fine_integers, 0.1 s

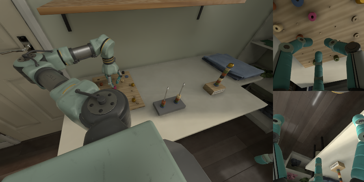R 450 -34 227, 0 0 -100, 0 100 0, 142, tips 0 -82 147, 71 41 147, -71 41 147. L 109 593 107, 0 -1 -100, 100 4 0, 29, tips 0 22 146, 20 -11 147, -20 -11 146. Base. Head 67 46. Camera 54 77 548, 27 64 -72, 92 -38 0
45032,-3428,22662,1,-31391,12,14210,0,-8182,14668,7071,4082,14673,-7070,4080,14674,10862,59272,10724,21726,22572,-34,2895,0,2231,14635,1952,-1150,14665,-1960,-1096,14647,0,0,0,11769,7994

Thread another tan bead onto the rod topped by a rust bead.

45045,-3388,22699,7,-31403,9,14210,0,-8180,14669,7068,4079,14675,-7068,4079,14675,4631,63615,8515,21336,23044,50,2904,0,2178,14627,1958,-1163,14661,-1965,-1109,14643,2,14,3,11746,7987
